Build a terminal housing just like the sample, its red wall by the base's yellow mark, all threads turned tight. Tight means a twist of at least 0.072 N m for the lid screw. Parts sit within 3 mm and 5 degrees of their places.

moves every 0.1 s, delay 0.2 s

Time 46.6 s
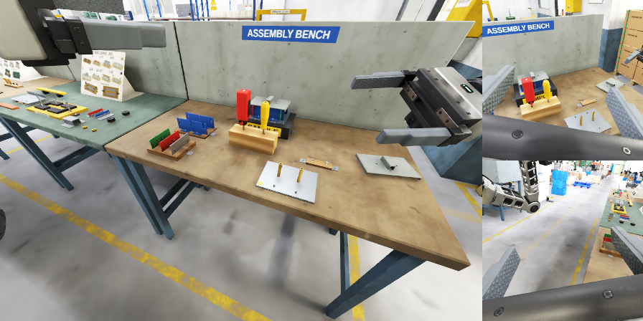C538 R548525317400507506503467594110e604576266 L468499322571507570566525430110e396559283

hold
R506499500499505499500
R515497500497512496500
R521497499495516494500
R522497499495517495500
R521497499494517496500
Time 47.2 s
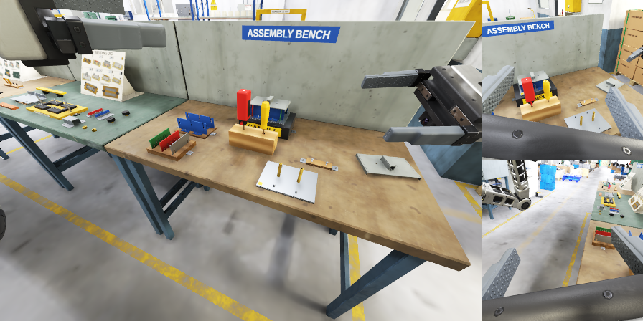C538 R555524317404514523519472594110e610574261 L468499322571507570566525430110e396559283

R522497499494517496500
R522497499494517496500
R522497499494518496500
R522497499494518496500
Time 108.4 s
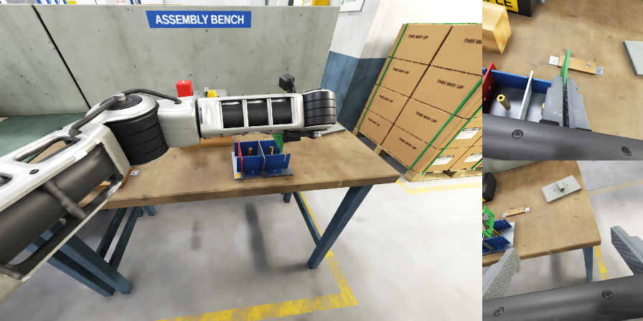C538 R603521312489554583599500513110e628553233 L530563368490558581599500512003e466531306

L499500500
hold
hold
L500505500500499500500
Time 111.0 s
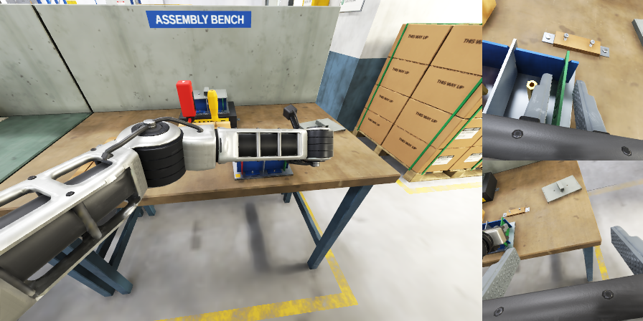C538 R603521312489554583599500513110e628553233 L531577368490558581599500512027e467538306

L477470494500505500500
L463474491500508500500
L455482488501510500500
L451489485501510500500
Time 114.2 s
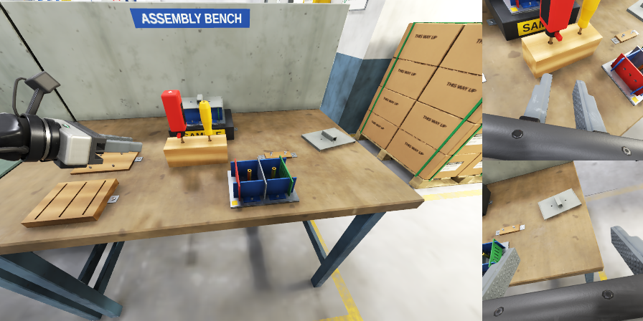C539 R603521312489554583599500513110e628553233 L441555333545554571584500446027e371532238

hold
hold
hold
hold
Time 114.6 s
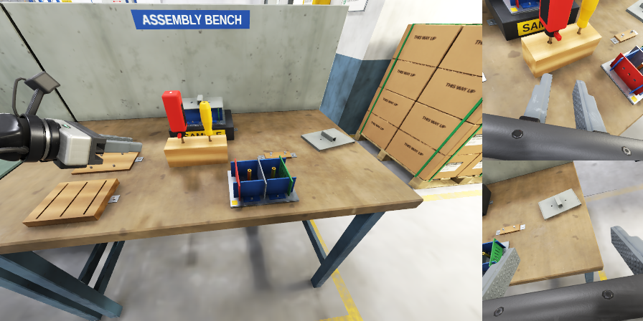C538 R603521312489554583599500513110e628553233 L441554333545554571584500446027e371532238

R502500502500500501500
R505501506501500503500
R510502512502500505500e497508506
R515504519502500507500e496511510
R519506525503500508500e494514514
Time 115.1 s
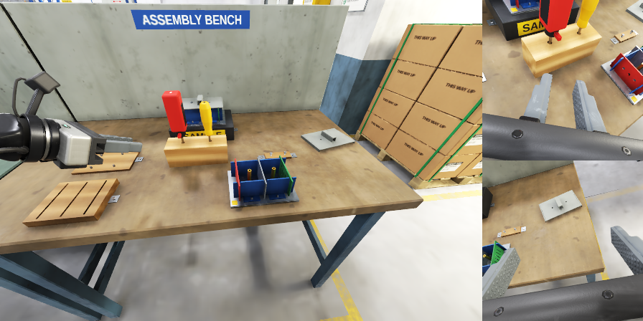C538 R607522316486552584599506513110e627555234 L441554333545554571584500446027e371532238

R521511531503500509500e492517518
R522517539503499510500e490518522
R520523546503499510500e488517525
R515529552502499510500e485516529
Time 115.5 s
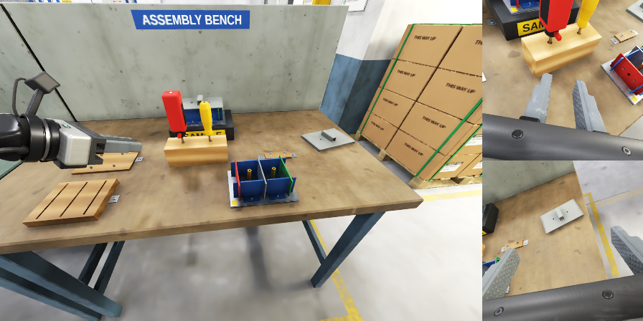C538 R615526328479547586597518515110e624561242 L441554333545554571584500446027e371532238

R508534557501499508500e482514534
R498538561500498505500e480511537
R488541563499497502500e479507538
R479541563498496499500e477503539
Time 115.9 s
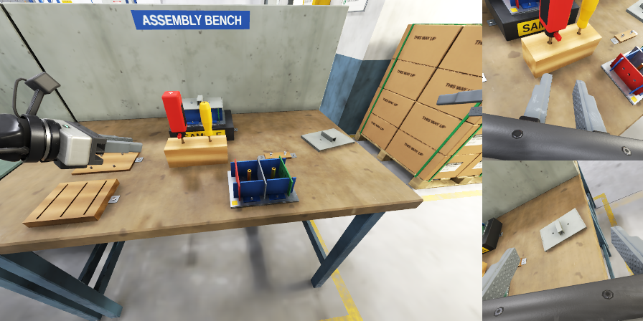C538 R618541353471543585594529518110e616567257 L441555333545554571584500446027e371532238

R471539560498495496500
R466535556498494493500
R464531550498494490500
R464526542499495489500
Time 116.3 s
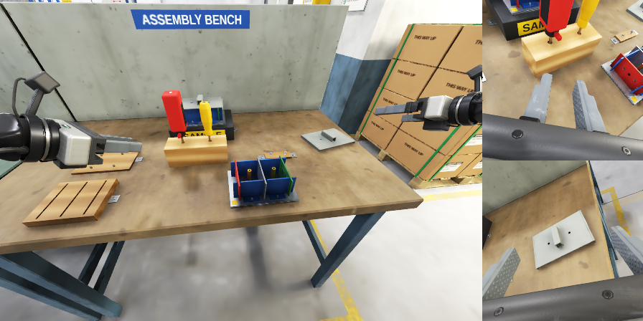C538 R606558380466547581594525525110e606566274 L441554333545554571584500446027e371532238

R466520535499495488500e481487524
R471515528499495488500
R478510522500496489500
R483507516500497492500
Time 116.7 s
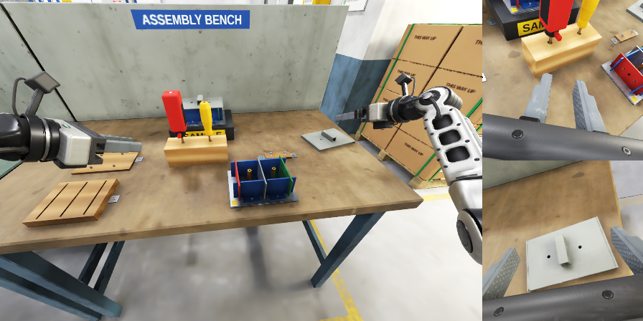C538 R591567396468555577594509532110e596560286 L441554333545554571584500446027e371532238

R489504510500498494500
R494502505
R498501502500500499500
hold
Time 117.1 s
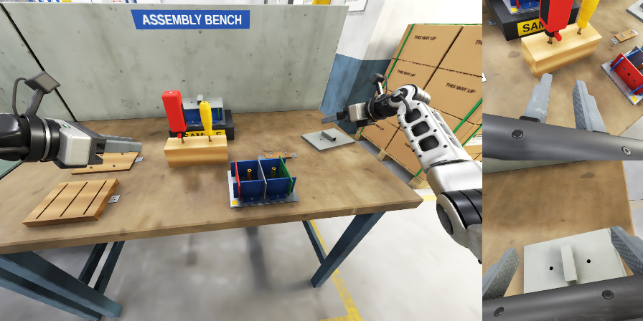C538 R585570401471558576593500536110e592558290 L441554333545554571584500446027e371532238

hold
R500508499500500500460
R501516499500500500460
R501518500500500500460
R500515500500500500471
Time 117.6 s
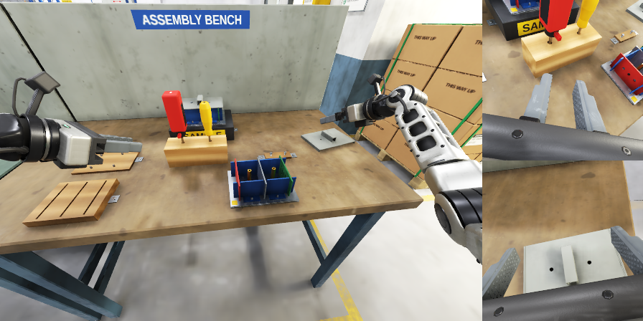C538 R585573401471558576593500536075e592559290 L441554333545554571584500446027e371532238

R499508500
hold
R500500500
hold
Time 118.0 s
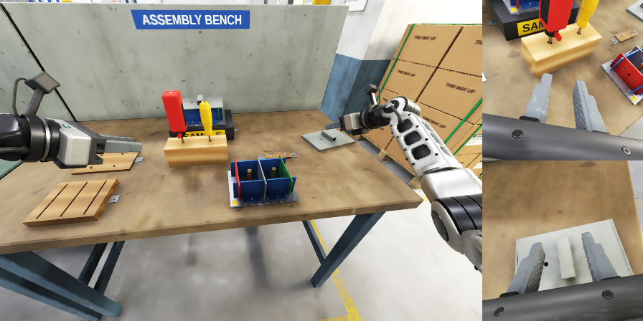C538 R585577401471558576593500536046e591561289 L441554333545554571584500446027e371532238

R500502500
R498511502
R496522504
R496524504
R498519504
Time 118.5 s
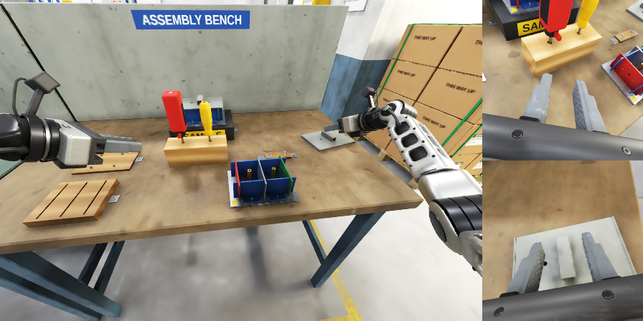C538 R584584402471558576593500536046e590562289 L441554333545554571584500446027e371532238

R499511502
hold
hold
hold
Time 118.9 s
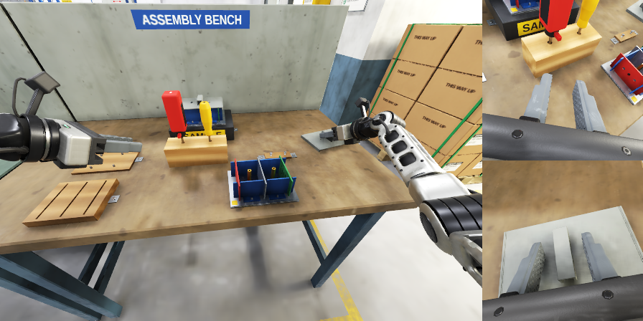C538 R584588403471558576593500536046e588563290 L441554333545554571584500446027e371532238

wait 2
R500500500500500500460
R500500500500500500460
R500500500500500500471
hold
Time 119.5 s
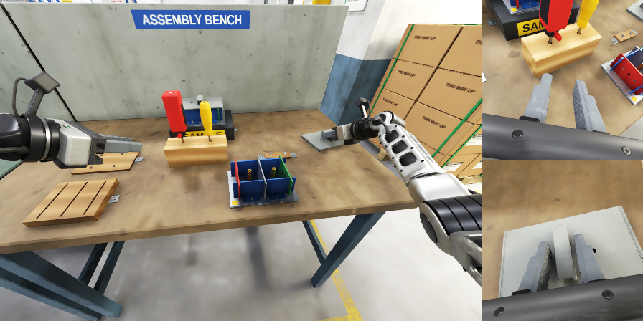C538 R584588403471558576593500536017e588563290 L441554333545554571584500446027e371532238

R500498500
R500495500
R497487497
R493478493
R485474485501501500500
R476474474501503501500
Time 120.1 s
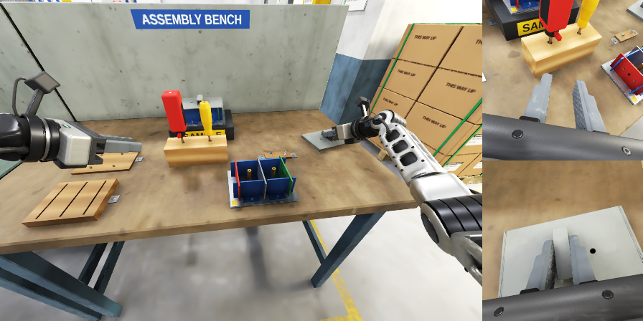C538 R583585401471558576593500536018e590563288 L441554333545554571584500446027e371532238

R468475466501503501500
R465477464501503500500
R465478464500503500500
R466478464500503501500
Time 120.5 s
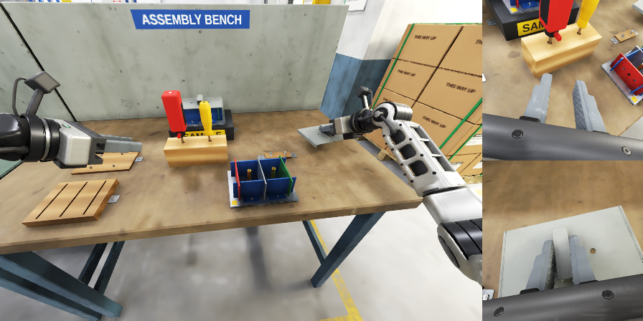C538 R570573388475558578595500531018e596570280 L441554333545554571584500446027e371532238

R466480464501502501500
R465482463501503500500e495510496
R464487463500503500500
R463493462500503500500
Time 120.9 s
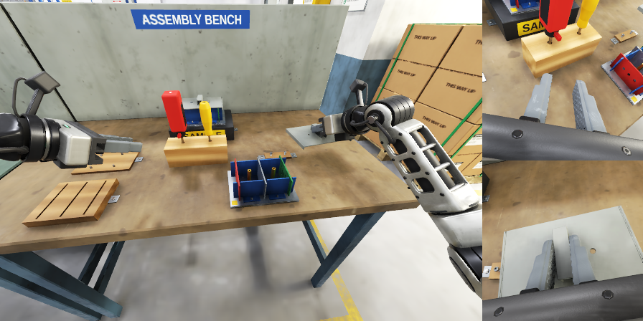C538 R557566373478558579596500527018e597574276 L441554333545554571584500446027e371532238

R464498461500503500500
R464499461500503501500
R463500461500503501500
R462501462501503500500e488501507
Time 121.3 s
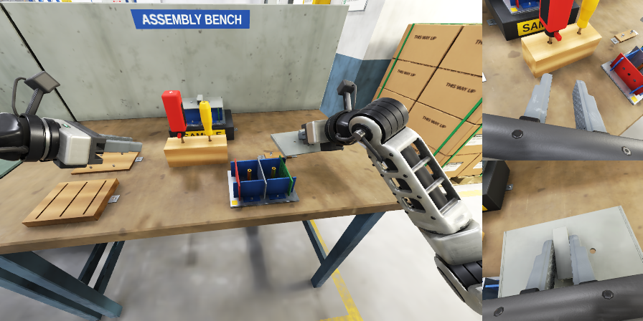C538 R541564356483558579598500522018e592579276 L441554333545554571584500446027e371532238

R463502462501503500500e494491512
R464503461500503500500e493486518
R467505464500503500500e492480522
R472505471500503500500e493474524
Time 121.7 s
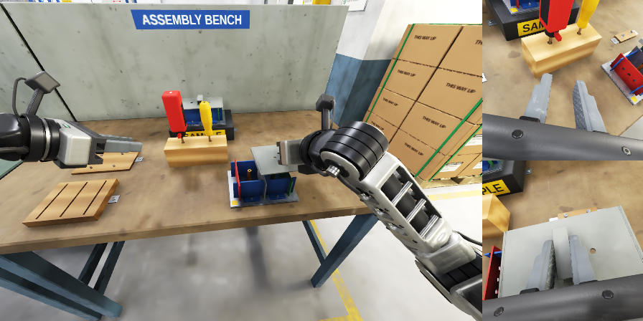C538 R525566339487558581599500516018e587577281 L441554333545554571584500446027e371532238

R481504481e494480518
R492501491e496491508
R498499498500500500500e499497502
hold
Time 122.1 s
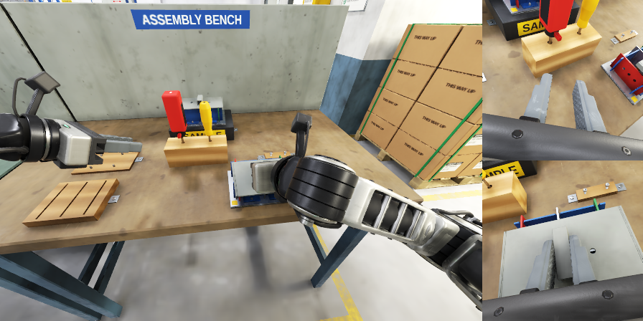C538 R515568328489558581599500513018e585569288 L441554333545554571584500446027e371532238

hold
R498501516e505489505
R496503530e508478509
R497505530e507479508
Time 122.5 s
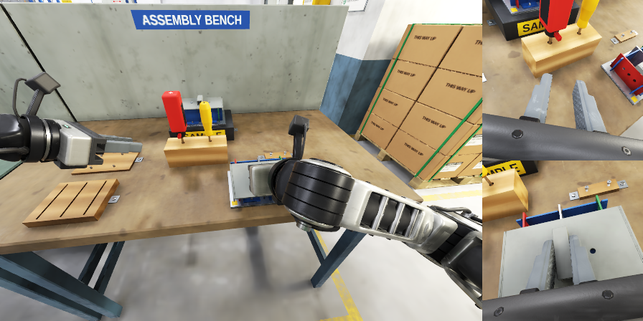C538 R515568328489558581599500513018e586567289 L441554333545554571584500446027e371532238

R498506522e505484505
R499506512e504489503
R500505505e503493501
R500505501e501497500
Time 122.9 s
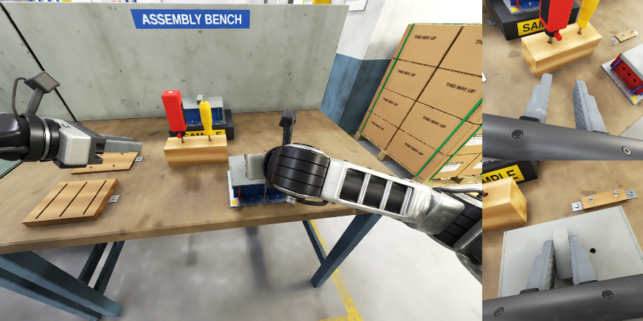C538 R513571340489558581599500513018e588560291 L441554333545554571584500446027e371532238

R500504500
hold
R500500499
hold
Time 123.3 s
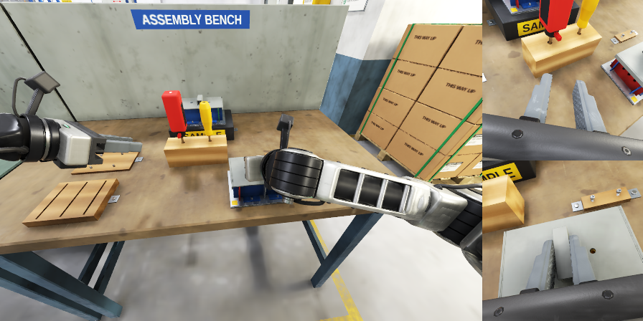C538 R513574341489558581599500513018e589560291 L441554333545554571584500446027e371532238

hold
R500501500500500500518
hold
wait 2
R500498499
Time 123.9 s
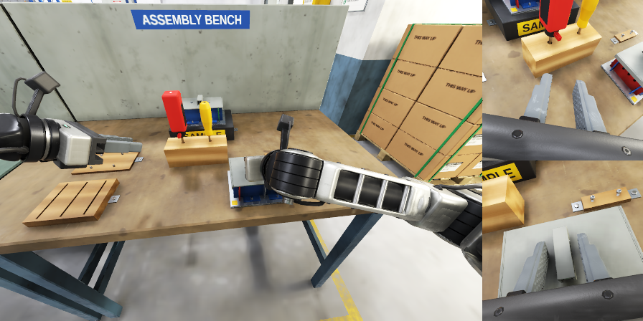C538 R513574341489558581599500513036e589560291 L441554333545554571584500446027e371532238

R500492499
R500486500e498489505
R500482501e500481507
R504479506497502500500e499477508
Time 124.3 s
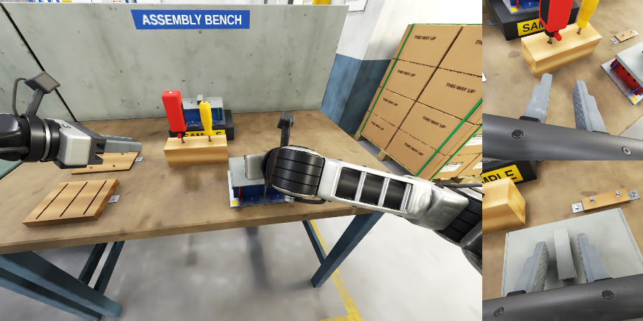C538 R513570341489558581599500513036e589558292 L441554333545554571584500446027e371532238

R512476515493507499500e497478509
R517481522489510499500e493481509
R519492525487511500500e493486507
R521503527486512501500
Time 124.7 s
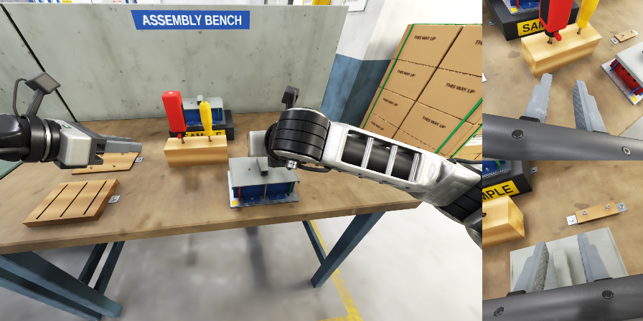C538 R518561347497566575600500504036e587548296 L441554333545554571584500446027e371532238

R521513527486512501500
R521518527486512501500
R521520527486512502500
R520523527487512503500
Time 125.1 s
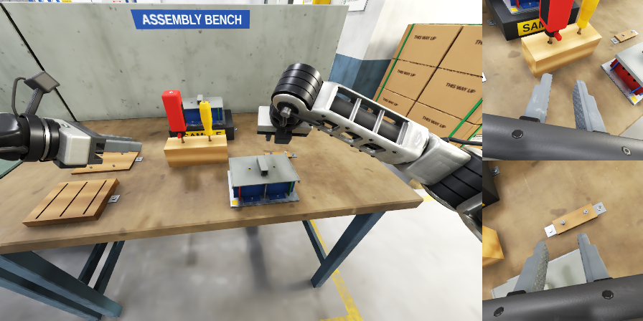C538 R527566359508581559599500486036e584546298 L441554333545554571584500446027e371532238

R520527527487512503500
R519528525488512504500
R516526522490511504500
R511519516493507503500
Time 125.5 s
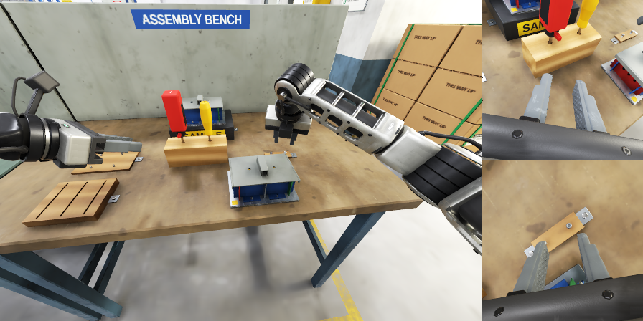C538 R535577370513591539595500468036e577546300 L441554333545554571584500446027e371532238

R505508507497503501500
hold
hold
hold
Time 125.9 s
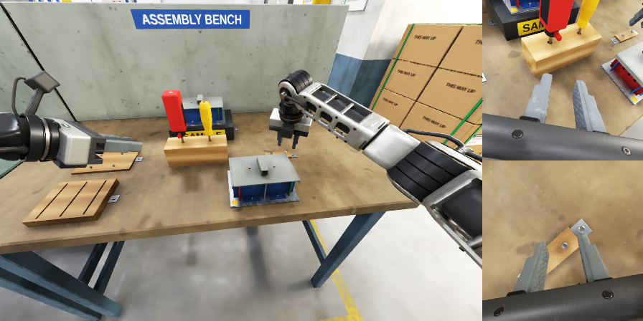C538 R538582375513594531592500462036e573546301 L441554333545554571584500446027e371532238

R499508500
R499515499
R499517499
R500513500
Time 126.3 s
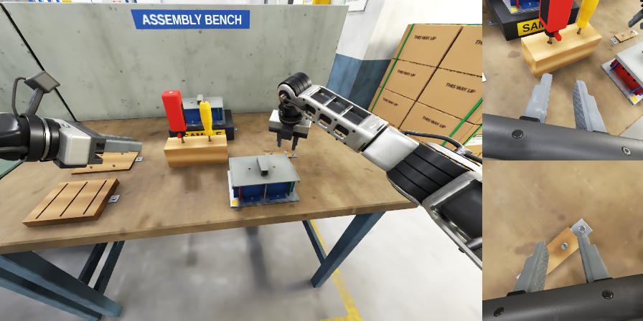C538 R538585374513594532592500462036e574548301 L441554333545554571584500446027e371532238

R500507500
R500502500
hold
hold
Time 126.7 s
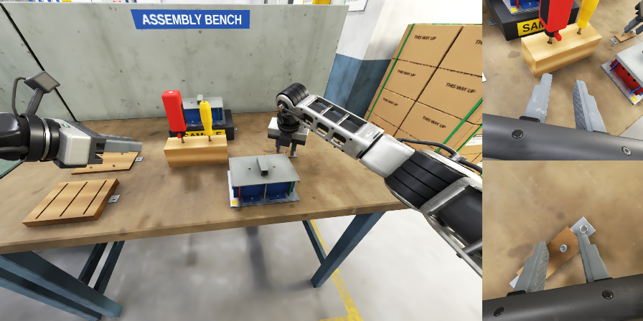C538 R538589374513594532592500462036e574549300 L441554333545554571584500446027e371532238

R500500500500500500464
hold
hold
hold
R500498500
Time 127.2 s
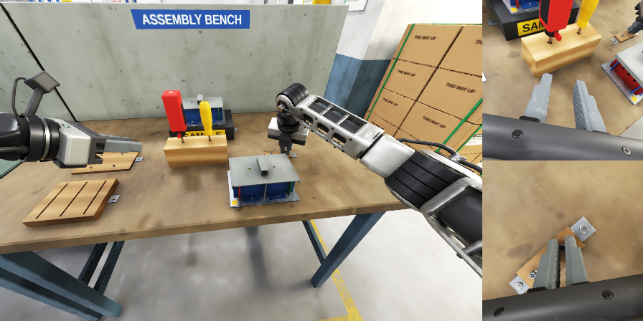C538 R538589374513594532592500461008e574549300 L441554333545554571584500446027e371532238

R500495500
R499490497
R496483492
R493475484
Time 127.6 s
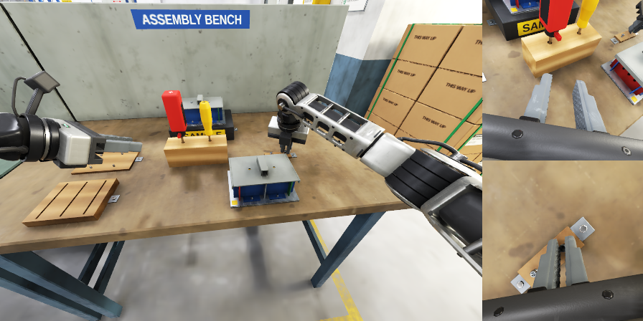C538 R538586374513594532592500462008e574548300 L441554333545554571584500446027e371532238

R489469477
R486467471
R484470466e507486500
R482479461e510478500
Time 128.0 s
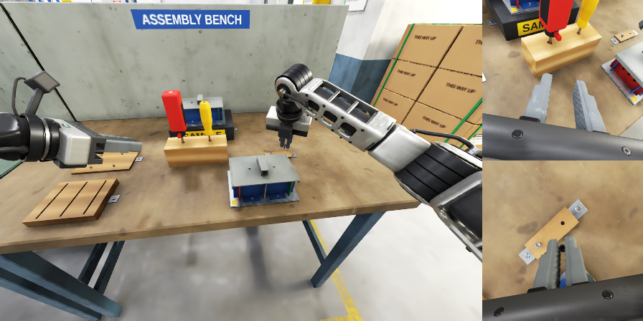C538 R533574364513594532592500462008e577545300 L441554333545554571584500446027e371532238

R479491456e511477499
R480500458e510481498
R484504465e506482499
R489505476e504488499
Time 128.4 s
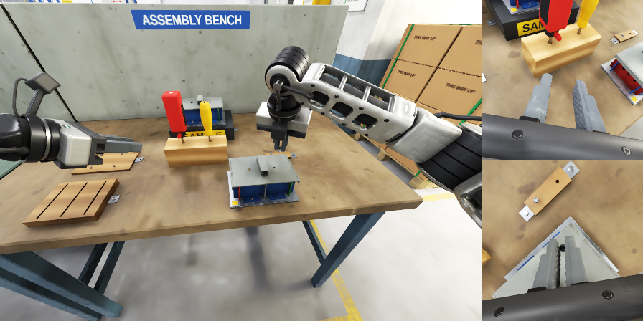C538 R525568346513594533592500462008e581536300 L441554333545554571584500446027e371532238

Re500496500
R499501498
hold
hold
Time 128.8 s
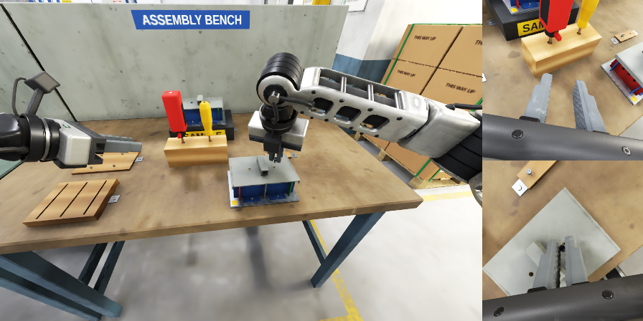C538 R522570340513594532592500461008e582533300 L441554333545554571584500446027e371532238

R500505500e501498500
R499510500e502497500
R499510500e502497499
R500507500e502497499
R500506500
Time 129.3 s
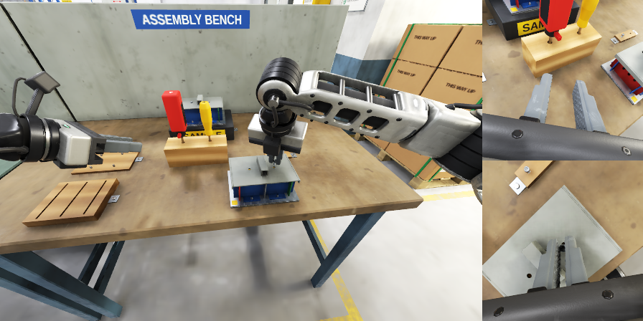C538 R522572340513594532592500461008e582532300 L441554333545554571584500446027e371532238

R500505500
R500503500
hold
hold
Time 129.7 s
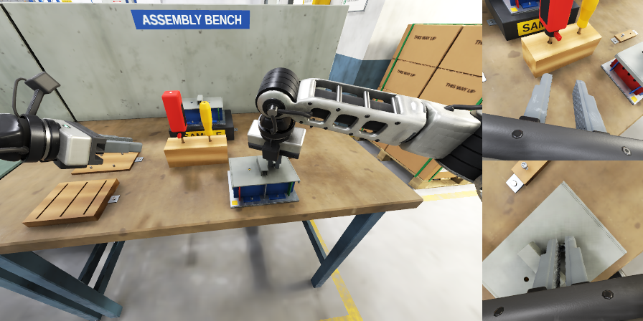C538 R522575340513594532592500461008e583533299 L441554333545554571584500446027e371532238

R500500500500500500513
hold
hold
hold
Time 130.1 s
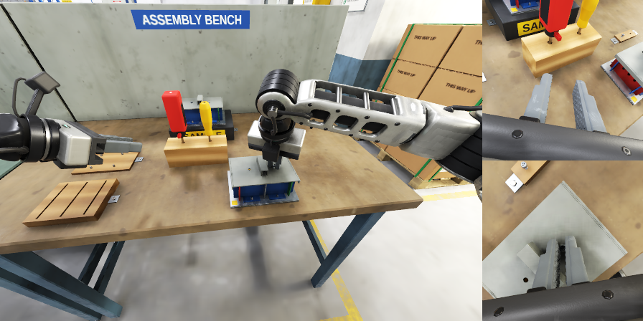C538 R522575340513594532592500462021e583533299 L441554333545554571584500446027e371532238

R500499500
R500495500
R500489500
R500484500
R500481503e498483500
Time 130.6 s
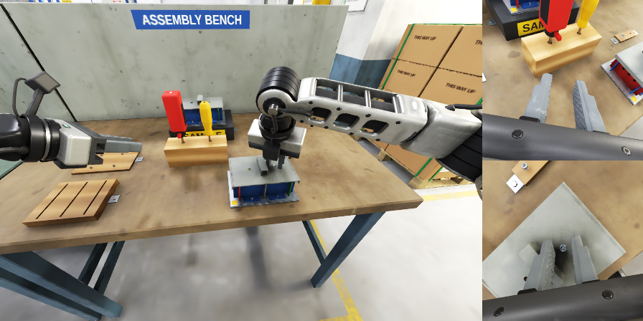C538 R522573340513594532592500462021e582531299 L441554333545554571584500446027e371532238

R502478517e495475500
R504479532
R505497541
R505517543
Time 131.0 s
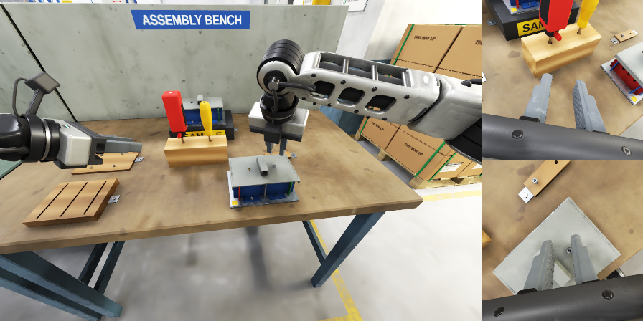C538 R523563347513594532592500461021e580523300 L441554333545554571584500446027e371532238

R505531542
R505536539
R504534533
R503528526
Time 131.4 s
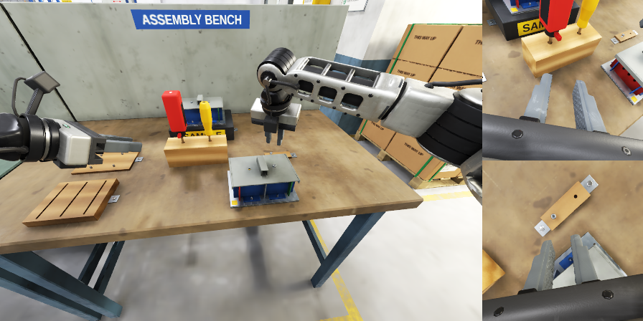C538 R525576367513594531592500461021e573529302 L441554333545554571584500446027e371532238

R502516514
R501506504
hold
hold
